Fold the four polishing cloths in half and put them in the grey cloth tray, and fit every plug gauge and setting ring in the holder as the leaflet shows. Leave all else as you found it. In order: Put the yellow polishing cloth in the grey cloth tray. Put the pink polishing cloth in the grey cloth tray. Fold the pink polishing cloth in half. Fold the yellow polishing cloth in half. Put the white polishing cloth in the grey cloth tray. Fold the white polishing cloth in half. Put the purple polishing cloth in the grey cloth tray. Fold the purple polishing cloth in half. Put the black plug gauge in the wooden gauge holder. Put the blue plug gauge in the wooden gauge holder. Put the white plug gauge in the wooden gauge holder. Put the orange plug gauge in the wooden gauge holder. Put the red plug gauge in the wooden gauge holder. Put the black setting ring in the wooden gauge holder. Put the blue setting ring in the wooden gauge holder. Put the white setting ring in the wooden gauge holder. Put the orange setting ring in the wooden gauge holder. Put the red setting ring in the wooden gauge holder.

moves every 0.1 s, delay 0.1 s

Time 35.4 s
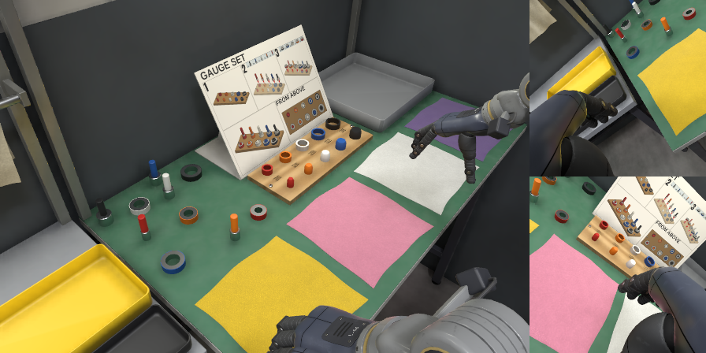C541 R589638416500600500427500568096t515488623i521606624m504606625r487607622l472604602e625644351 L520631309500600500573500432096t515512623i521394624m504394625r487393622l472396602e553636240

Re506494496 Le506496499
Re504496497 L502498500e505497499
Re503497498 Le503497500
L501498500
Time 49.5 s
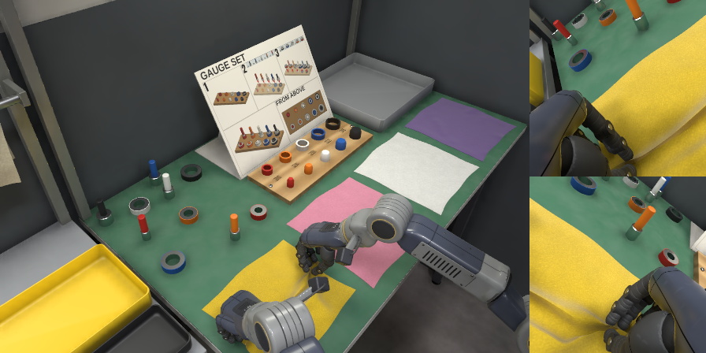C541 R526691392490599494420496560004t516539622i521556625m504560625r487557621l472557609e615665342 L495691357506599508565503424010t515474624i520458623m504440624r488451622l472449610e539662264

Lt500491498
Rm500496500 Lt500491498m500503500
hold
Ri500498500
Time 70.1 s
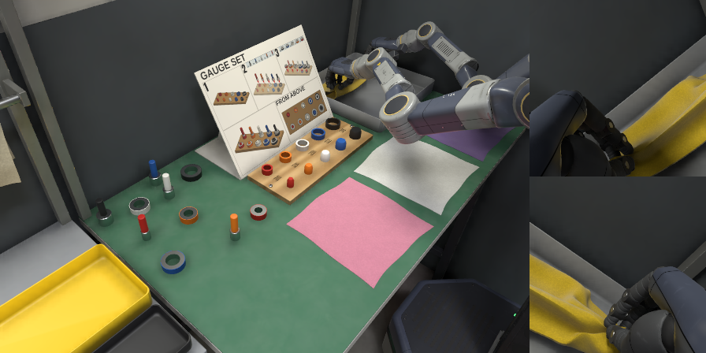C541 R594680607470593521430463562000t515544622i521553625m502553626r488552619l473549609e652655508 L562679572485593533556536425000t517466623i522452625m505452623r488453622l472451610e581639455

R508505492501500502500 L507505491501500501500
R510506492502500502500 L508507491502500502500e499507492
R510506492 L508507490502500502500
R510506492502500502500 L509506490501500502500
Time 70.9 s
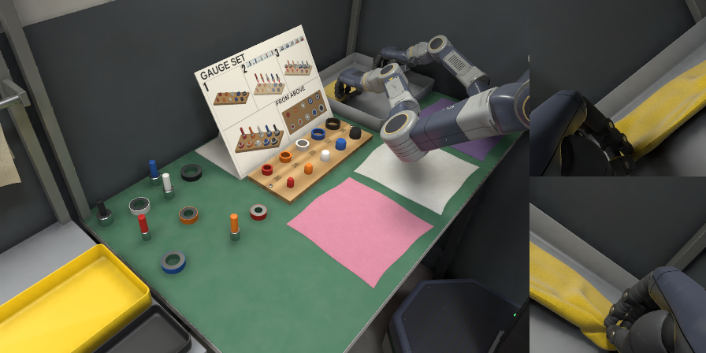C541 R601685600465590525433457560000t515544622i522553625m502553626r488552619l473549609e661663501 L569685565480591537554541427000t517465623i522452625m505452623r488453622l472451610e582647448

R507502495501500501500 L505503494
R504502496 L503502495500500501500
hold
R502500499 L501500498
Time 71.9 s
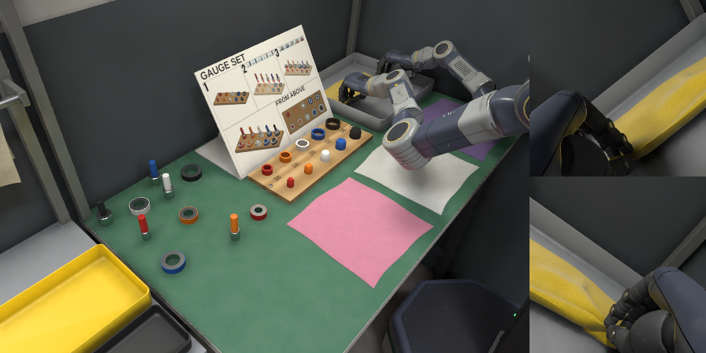C541 R604686598464590525433456560000t515544622i521553625m502553626r488552620l472550610e663664499 L571686563479590538553543427000t517465623i521451625m505451623r487452622l472450610e583649446

Rt500476502i500520500m501520500r499524502l499528500 Lt498515501i500477501m499475502r500472500l499474500
Rt501470502i500523500m501520499r500520501l502525499 Lt499522502i502473500r500478500l501477499
Rt500472502i500520500m501516500r500514500 Lt499522502i501477499m500484501r501488499
Ri500509500m501509500l502507499 Lt500510500m500491500r501492499l502492499
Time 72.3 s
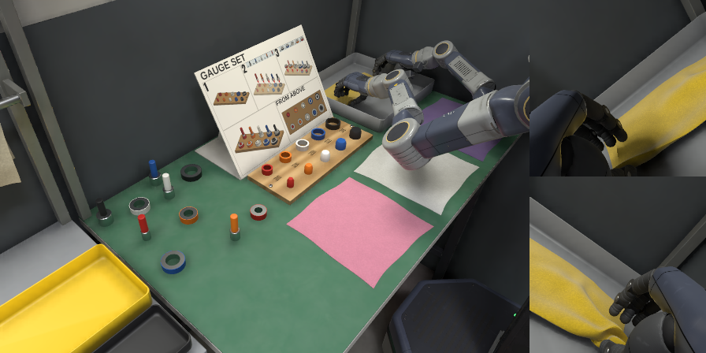C541 R604686599464590525433456560041t515518624i521576625m504574625r487576621l472578610e663664499 L571686563479590538554543427041t515482625i521425626m504427625r487427622l471424610e583649446

Rt500496500i500502500l500502499 Li500497500m500495500
Rt500500501m500502500
hold
hold
R500499499t500501500
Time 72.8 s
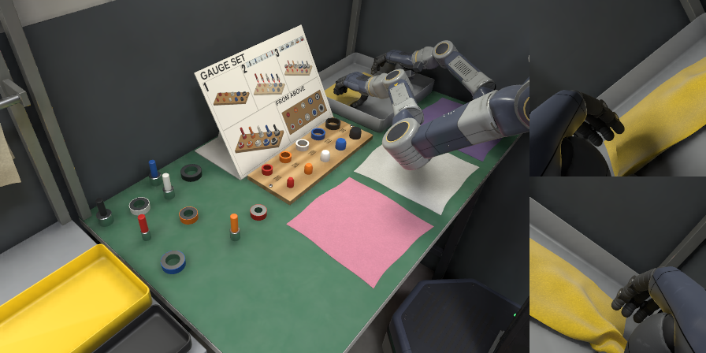C541 R604686599464590525433456560048t515515625i521578625m504578625r487578621l472580609e663664499 L571686563479590538553543427048t515485624i521422626m504422625r488422622l472420609e583649446

R500498499 L500498499
R500496499e496497499 L500496499
R500494499 L500494499
R500492499 L501492499
R500490499 L501490499
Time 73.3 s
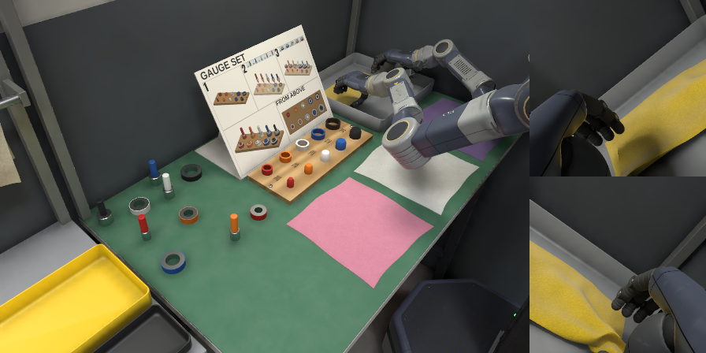C541 R604685599464590526433456560047t515516625i521578625m504578625r487578621l472580609e662664499 L571685563479590538553543427048t515485624i521422626m504422625r488422622l472420609e583648446

R500488499 L500488499
R501486499 L500487499
R502483498 L501483498
R502479497 L503478497
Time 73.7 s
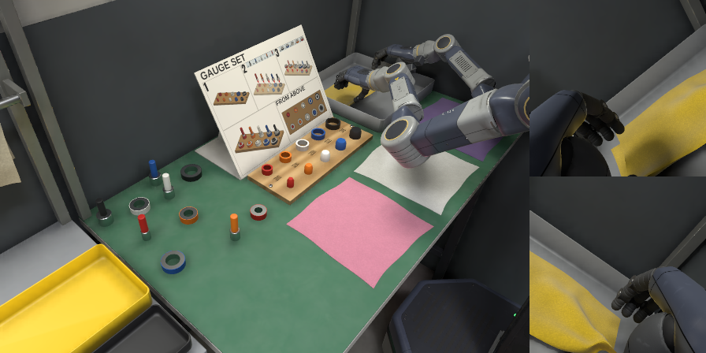C541 R604680599464590525433456560047t515516625i521578625m504578625r487578621l472580609e660663499 L571680563479590538554543427048t515485624i521422626m504422625r488422622l472420609e581647446

R504474494 L505475494e492493500
R507471492 L507472492
R512471489 L511471489
R515471485e498499496 L516471486
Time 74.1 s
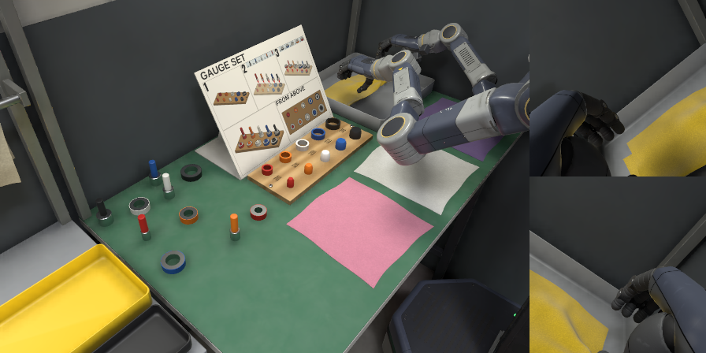C541 R606670597464590526433456560047t515516625i521578625m504578625r487578621l472580609e659662499 L573670562479590538554543427048t515485624i521422626m504422625r488422622l472420609e579645446

R519475482e501501494 L519475483
R520480481500500500500e505504494 L520480481
R518486483e506504494 L518485482
R515489487 L514489486
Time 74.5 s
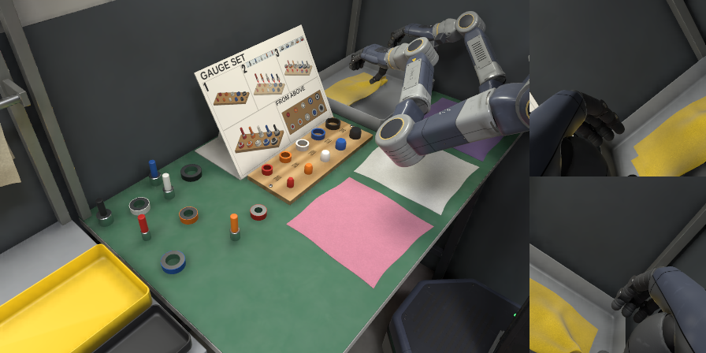C541 R614658589464589526433456560047t515516625i521578625m504578625r487578621l472580609e661664496 L582658554479590538553543427048t515485624i521422626m504422625r488422622l472420609e578646444

R508493492 L509494492
R503498496
hold
hold
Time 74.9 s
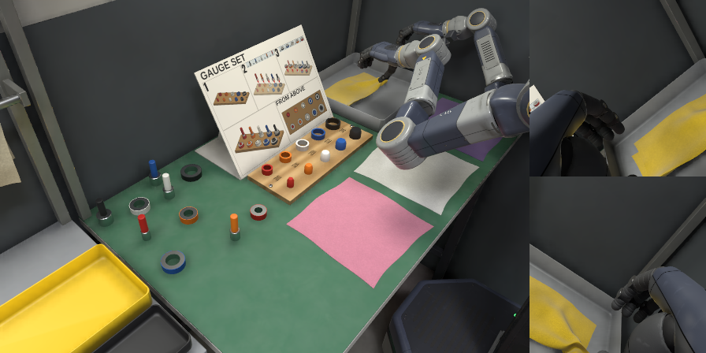C541 R617656586464590526433456560047t515516625i521578625m504578625r487578621l472580609e662664496 L585656551479590538554543427048t515485624i521422626m504422625r488422622l472420609e578646443

hold
B497504500
B492512500
B485522500
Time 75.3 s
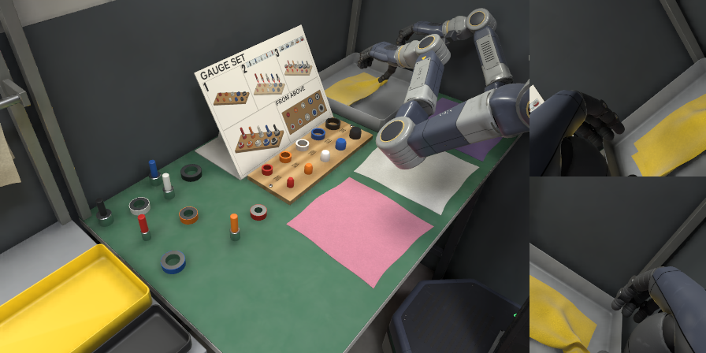C541 R617657585464590525433456560047t515516625i521578625m504578625r487578621l472580609e662664493 L584657550479590537553543427048t515485624i521422626m504422625r488422622l472420609e578646441

B479531500
B473538501
B468545501
B465549500
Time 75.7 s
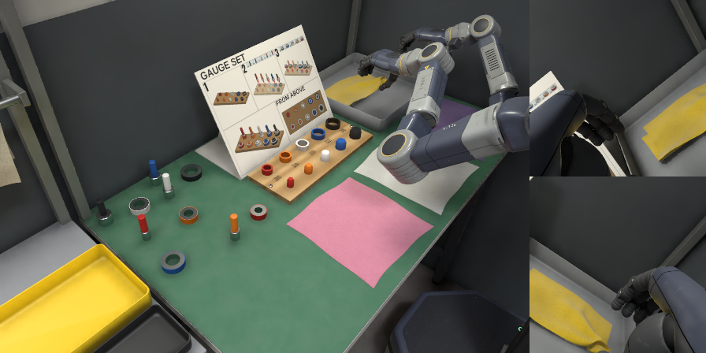C541 R615656570464590526433456560047t515516625i521578625m504578625r487578621l472580609e660664480 L582656535479590538554543427048t515485624i521422626m504422625r488422622l472420609e576646427

B464552500
B464553501
B464552501
B466548500
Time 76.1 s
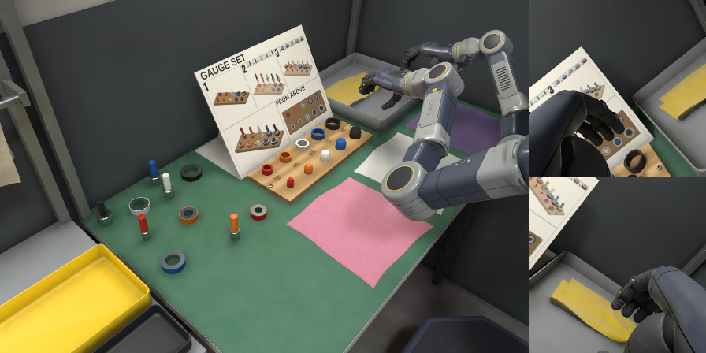C541 R611656543464590526433456560047t515516625i521578625m504578625r487578621l472580609e656664453 L579656508479590538554543427048t515485624i521422626m504422625r488422622l472420609e572646400

B469544500
B474538501
B480529501
B486520500
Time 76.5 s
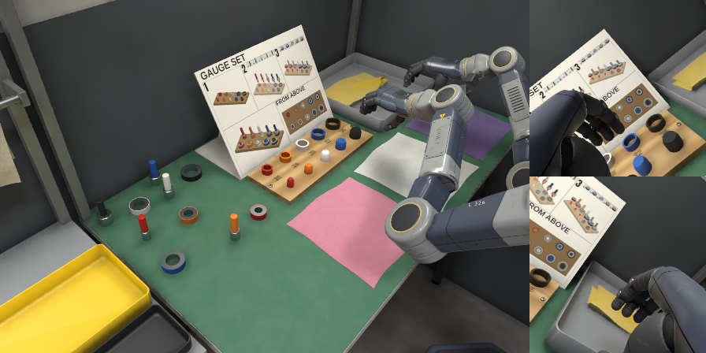C541 R607656517464590526433456560047t515516625i521578625m504578625r487578621l472580609e652664426 L575656481479590538554543428048t515485624i521422626m504422625r488422622l472420609e569646373

B492511500
hold
L502500501
hold
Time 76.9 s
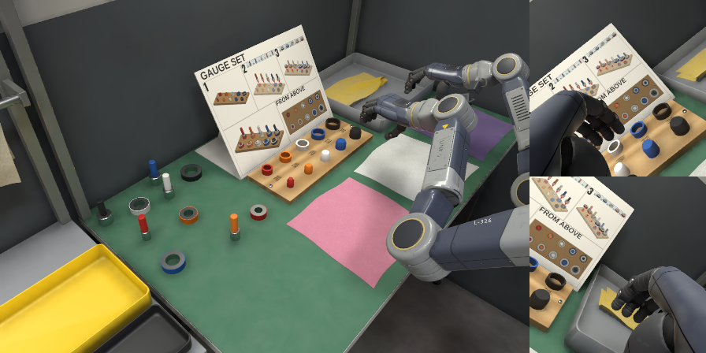C541 R606656512464590526433456560047t515516625i521578625m504578625r487578621l472580609e652664422 L574656477479590538554543428048t515485624i521422626m504422625r488422622l472420609e568646370

hold
hold
R498499492500500499500 L498500492500500499500
R495501487498500499500 L494501487499500498500
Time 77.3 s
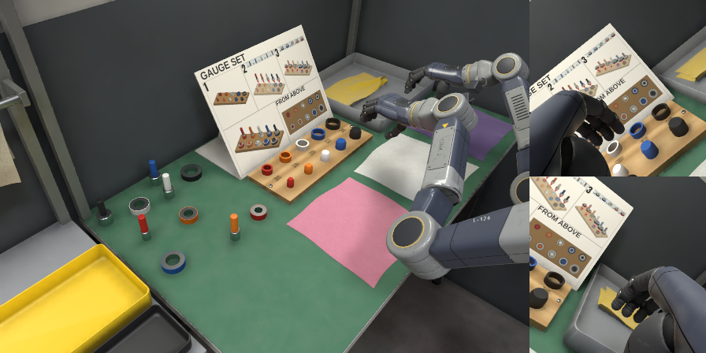C541 R606656512464590526433456560047t515516625i521578625m504578625r487578621l472580609e652664422 L574656477479590538554543427048t515485624i521422626m504422625r488422622l472420609e568646369

R491503481497500498500 L490503481497499498500
R487504474496500497500 L487504475497499497500
R485504468496500496500 L485505468496499496500
R484505464495500496500 L483505464496499495500e494507471
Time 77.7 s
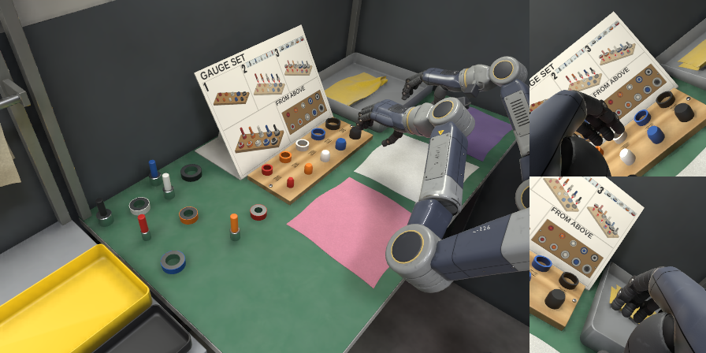C541 R602658503467592521431462562047t515516625i521578625m504578625r487578621l472580609e655666416 L569658468482592534556538427048t515485624i521422626m504422625r488421622l472420609e567650360

R483505462495500496500 L482506464496499495500
R482506463495500496500 L481506464495499495500
R483506463494500496500e501499486 L482506464495499495500
R483506463494499495500 L482506464495499495500
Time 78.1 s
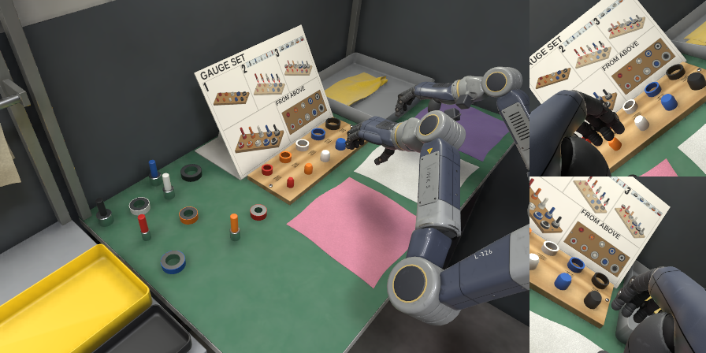C541 R595661489472595515430469564047t515516625i521578625m504578625r487578621l472580609e657667412 L562661454488595529560530425048t515485624i521422626m504422625r488422622l472420609e566653350

R483505463495499495500 L482506464495499495500e502504472
R483506463495500496500 L482506464495499495500e502503473
R483506464494500496500 L482506464495499495500e504503474
R483505464494500496500 L482506464495499495500e505503476
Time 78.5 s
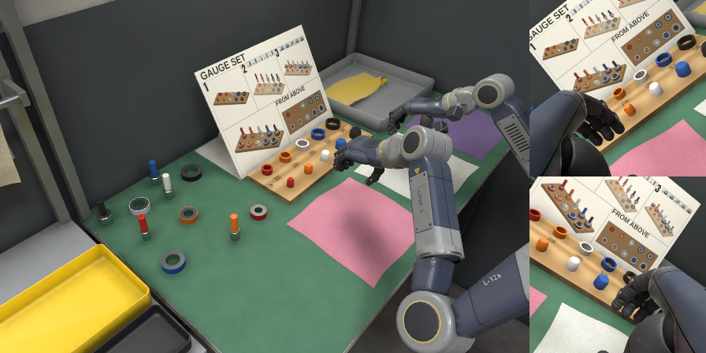C541 R587664470480598506428481566047t515516625i521578625m504578625r487578621l472580609e658666405 L553664436496598521563519425048t515485624i521422626m504422625r488422622l472420609e568656334

R483506464495500496500 L482506465495498495500e505502477
R483507463495500496500 L483506465496498495500e506502478
R484509464495500496500 L483509465496499496500
R485513467495499496500 L484514468495499496500
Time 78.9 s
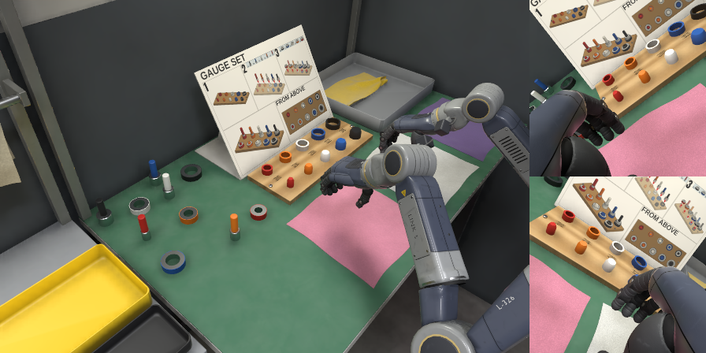C541 R580667456485599499427489567047t515516625i521578625m504578625r487578621l472580609e657666402 L546667422502599516565510425048t515485624i521422626m504422625r488422622l472420609e570657326

R489523476496499497500 L489523477496499497500
R494532486497500498500 L494532486498500498500
R499534494 L498534494e520510493
R501531498 L500530498
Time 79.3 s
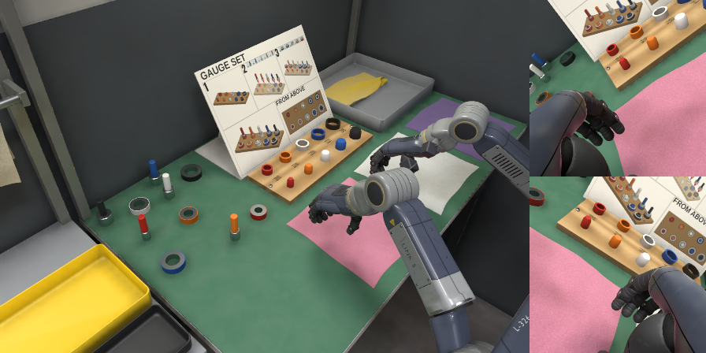C541 R574678444490599493426498567047t515516625i521578625m504578625r487578621l472580609e661667400 L541679411508599511566503425048t515485624i521422626m504422625r488422622l472420609e580661319

R501524500 L501523500
R501516500 L502516500
R501508500 L501508500
hold
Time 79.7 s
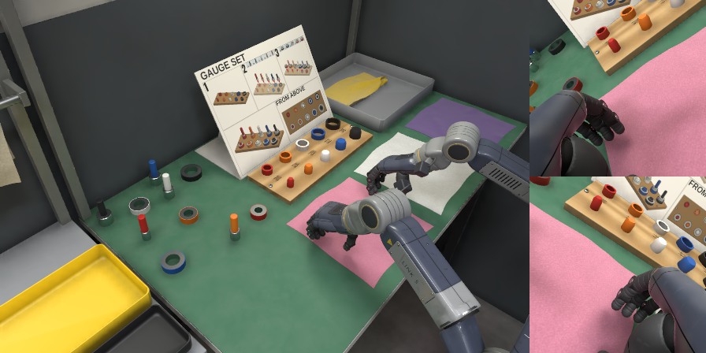C541 R574687444490599493426497567047t515516625i521578625m504578625r487578621l472580609e665669402 L541688411507599510566503425048t515485624i521422626m504422625r488422622l472420609e585664318

hold
hold
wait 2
R502499501 L502499501
hold
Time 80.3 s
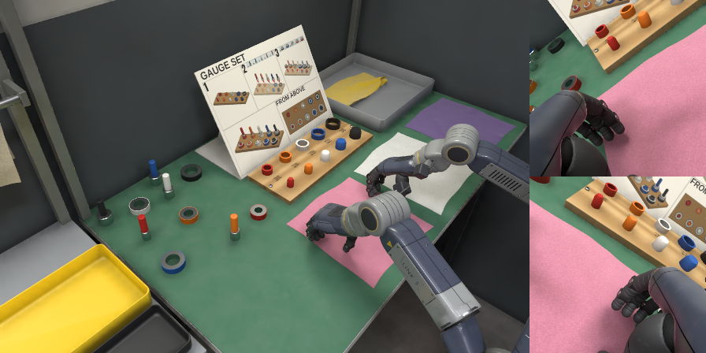C541 R574688444490599493426497567047t515516625i521578625m504578625r487578621l472580609e665669402 L541688411507599511566503425048t515485624i521422626m504422625r488422622l472420609e585664319

L502499500
L502499500
hold
R501500500
R501502500 L501501500
R501504501 L501502501
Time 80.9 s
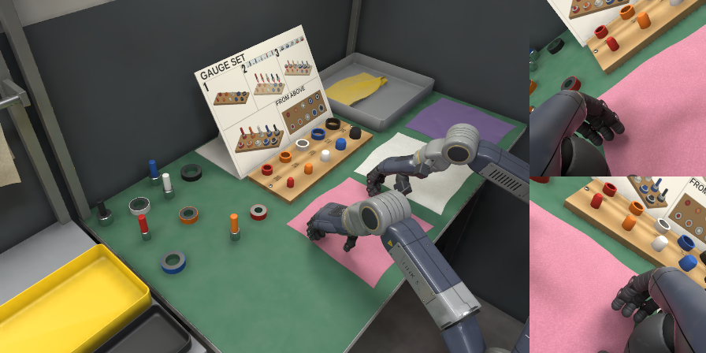C541 R575688444490599493426497567047t515516625i521578625m504578625r487578621l472580609e665669402 L541688411507599510566503425048t515485624i521422626m504422625r488422622l472420609e585664319

R501505501 L501503501
R502506501 L502503501
L501502500
R501501500 L501501500
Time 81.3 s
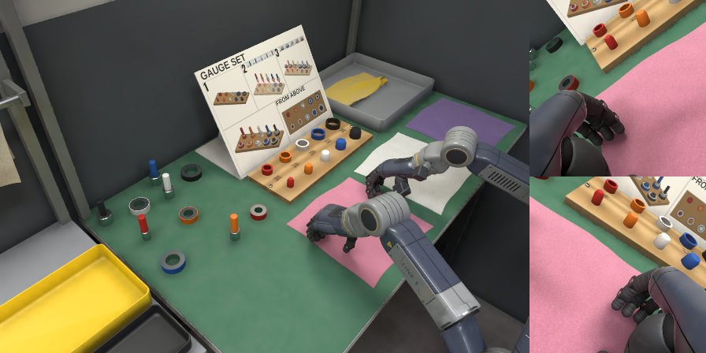C541 R575691445490599493426497567047t515516625i521578625m504578625r487578621l472580609e667669402 L541690412507599510566503425048t515485624i521422626m504422625r488422622l472420609e586664319

hold
R501501500m500499501 L501501500
R501502500
L501501500
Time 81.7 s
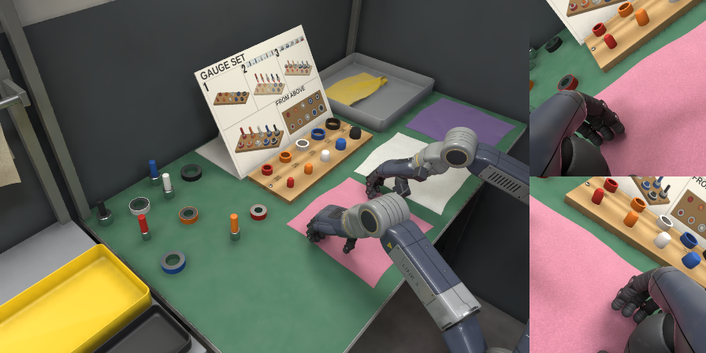C541 R575690445490599493426497567047t515516625i521578625m504578625r487578621l472580609e666669402 L541690412507599511566503425048t515485624i521422626m504422625r488422622l472420609e586664319

hold
hold
L501501501t500499500
R501503500
hold
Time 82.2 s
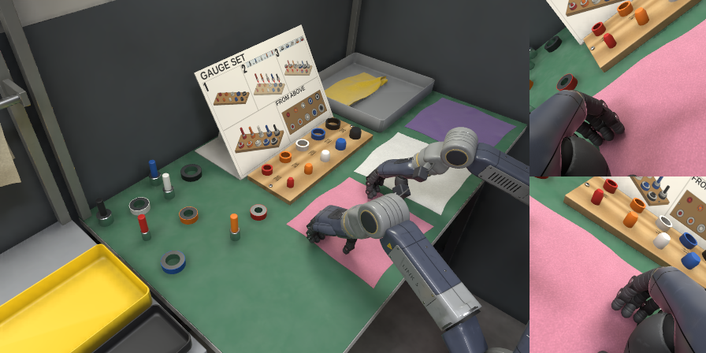C541 R574690445489599493426497567047t515516625i521578625m504577625r487578621l472580609e666669402 L541691412507599511566503425048t515485624i521422626m504422625r488422622l472420609e586664319

L501501500t501499501
Rm500501500
Rt500501499
Lt501499500
hold
Rt500505500i500496500m500497500r500496500l500495500 Lt500495500i500505500m500504500r500504500l500503500
Rm500496501r500495500l500494500 Lm500505500r500505500l500504500
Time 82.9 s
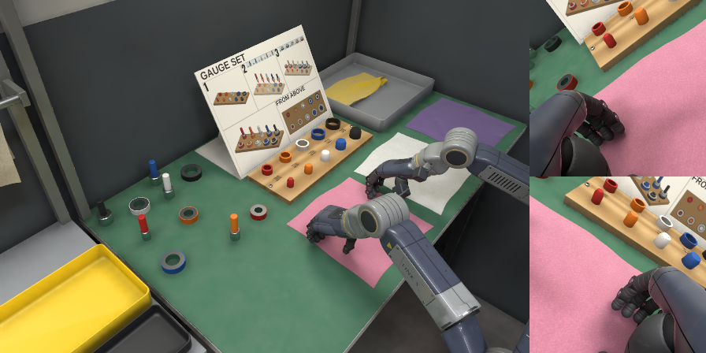C541 R574691445490599493426497567048t515515624i521578625m504577625r487578621l472580609e666669402 L541690412507599510566503425047t515484625i521422626m504422625r488422622l472420609e586664319

Ri500496501l500494500 Li500506500r500505500l500504500
Ri500496500m500495500r500495500l500495500 Lt500494500i500505500m500505500r500505500l500504500
Rt500504500i500495500m500495500r500496500 Lm500505500r500505500l500504500
Rm500499500 Lt500498499i500501500m500501500l500505500
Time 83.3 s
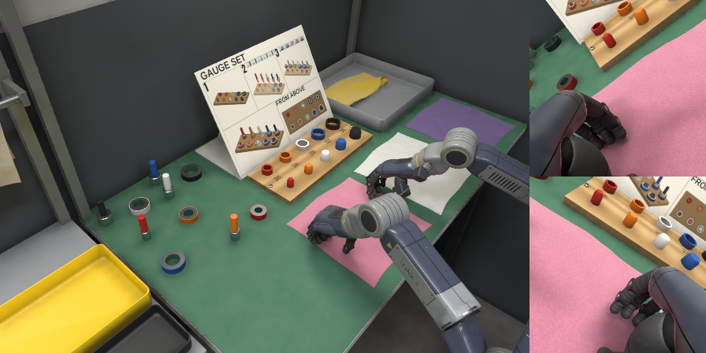C541 R574691445489599494426496567039t515519624i521572625m504576625r487571621l472572609e666669402 L541690411508599510566503425039t515483625i521430626m504429625r488429622l472426609e586664319

Rt500504500 Lt501482496i500508498m500503499r500506500l500507500
Rt500504500 Lt501496499i500501500m499500500r500501500l500502500
Rt500506499i500497499m500498499r500498500l501498500 Lt501484497i500507498m500504499r500504500l500504500
Rt501521495i500489498m500493499r500497500 L501500500t502480494i500511497m500507498r500504500l500504500
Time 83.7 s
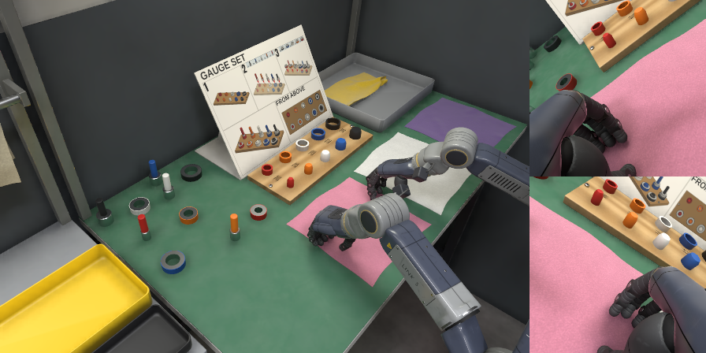C541 R574691445489599493426497567037t515521624i521569625m504577625r487570621l472571609e666669402 L541691412507599510566503425027t515474623i521434625m504431624r488433622l472431609e586664319

Rt503534488i500483495m500489497 Lt504468488i499518494m501510497
Rt504534486i500482494m500487497r500498500l500498500 Lt503473488i499515495m500510497r500504500l500504500
Rt503522490i499487495m500487497r500496500l500496500 L502500499t502483492i499511496m500508498r500505500l500504500
R501499500500500500500t502513495i499489497m500490499r500495500l500495500 L501499500t498517507i501493503m500494503r500504500l500502500
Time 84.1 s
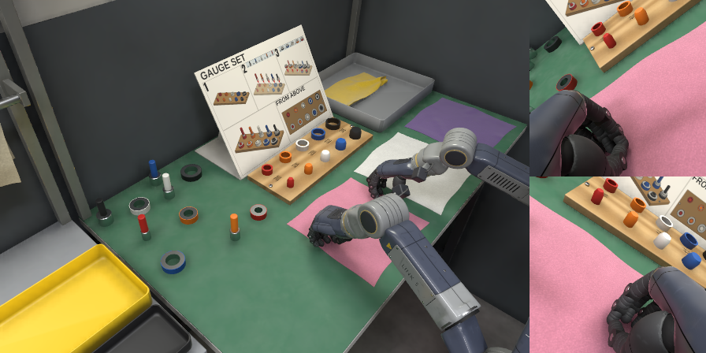C541 R574691445489599493426497567000t517550616i521557622m504565622r487567621l473568609e667669402 L541691412507599511566503425000t516451616i520444622m504442621r488437622l472437609e586665319

R501499500t502512495i499487496m500494500r500493500l500495500 L501499500t500504504i501501501m500497503r500505499l500502500
Rt502513494i500484495m501495500r500493500l500495500 Lt502488496i500510497m500502501r500504499l500502500
Rt503514493i499483494m501495499r500494500l500494500 Lt504472486i499517493m500509497r500504500l501503500
Rt503515492i499482493m500495499r500494500l500495500 Li499515494m500509497r500503500l501504500
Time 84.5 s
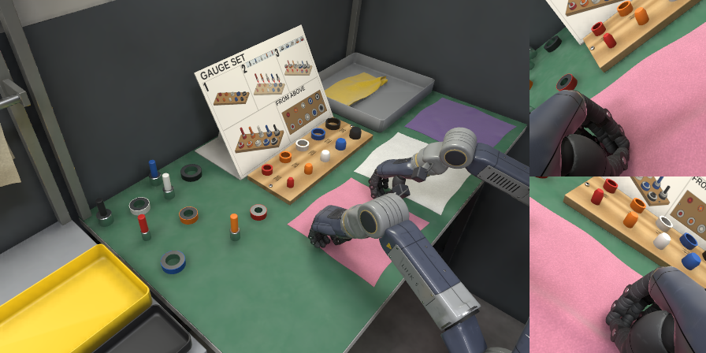C541 R574691445490599493426497567000t516551617i522556624m505557622r487560622l472561609e666669402 L541691412507599510566503425000t515452619i520444624m504443623r488442622l472440609e586665319

Rt499483507i499504501m499505503r501500500l500501500 Lt500514506i501495502m500497503r500498500l500498500
Rt499488507i499499501m499501503r500494500l500496500 Lt500511506i501500501m500500503r500505500l500506500
Rt499490507i497499502m500500503l500496500 Lt500509505i501502501m500501502
Ri499497501 Lt500500502m500504501
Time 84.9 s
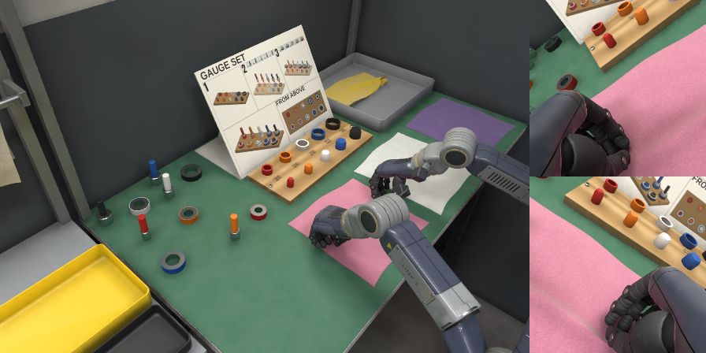C541 R574691445490599493426497567002t515540623i521556625m504558624r487557622l472558609e666669402 L541691412507599511566503425002t515460623i521443625m504444625r488444622l472443610e586665319

Rt500503501i500495500m500496501r501493499l500495500 L501501500t500497501i500504500m500505500r500506500l500506499
R501503499t500505500i500494499m500495500r500494500l500495500 Lt500496501i500505500m500506500r500505500l500505500
Rt500506500i500494499m500494500l500495500 L502502499t500495500i500505500m500501499r500505500
Rt501506499i500494498m500500499l501496500 Lt500495499i500505499
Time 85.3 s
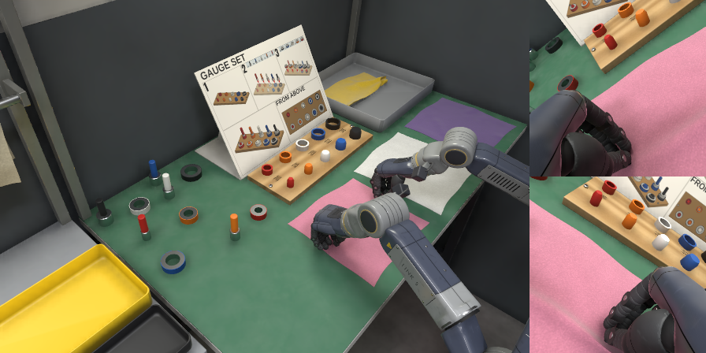C541 R574690446489599494426496567000t514542625i522552626m504556626r487548622l472551609e666669402 L540690412507599511566504425000t515458625i521447626m504446626r488452622l472451610e586664319

Rt502511495i499493497m500496498 Li500507498
Rt504528488i498484493m501490496 Lt502484493i499509496m500506498
Rt506540479i497477489m501486495 L502502500t504471485i498516493m501511496
Rt507539479i498475488m501487495 Lt506462477i497521489m501513494
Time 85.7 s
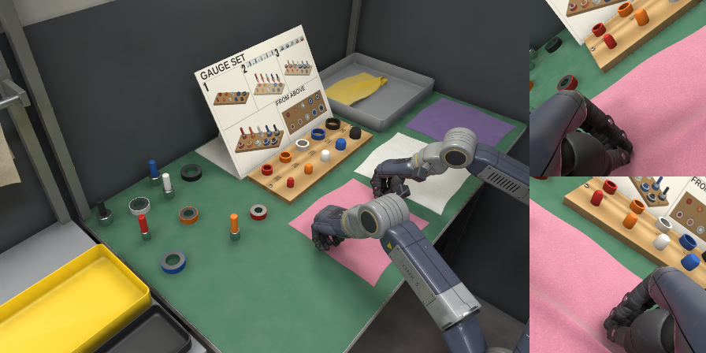C541 R574690446489599494426496567000t511547624i518553626m504554625r487547622l473549609e666669402 L541691412507599511566504425000t514453623i523448626m504447625r488453622l472451610e586665319

Lt506466479m501511495
Lt506471482i496518491
L502503500i497517491
R502504500
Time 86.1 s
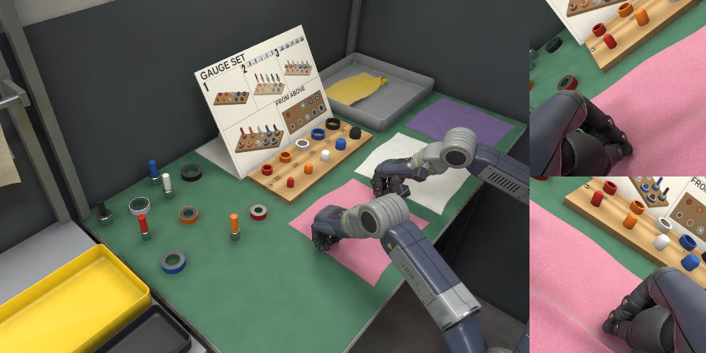C541 R574690445489599494426496567000t512551623i521548625m503554626r487547622l473549609e666669402 L541691412507599511566504425000t513448621i521451625m504447625r488453622l472451610e586665319

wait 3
L502502499
R502503500
Rm502487494
L502503500
hold
R502503499
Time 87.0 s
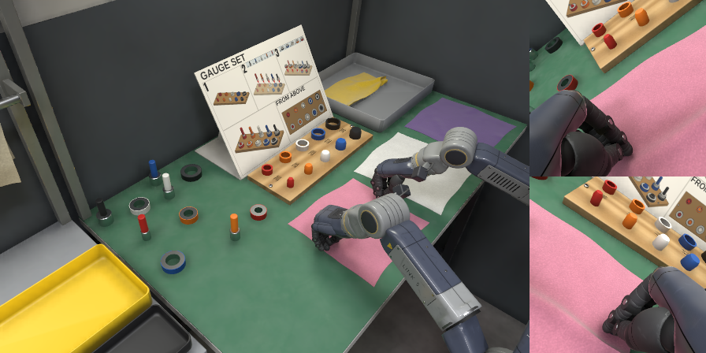C541 R574690445489599494426496567000t512551623i521548625m504555626r487547622l473549609e666669402 L541691412507599511566504425000t513448621i521452624m504447625r488453622l472451610e586665319

hold
hold
L502502500
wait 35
R501500499 L502500500
R501497499 L502497500
R501495499 L502494500
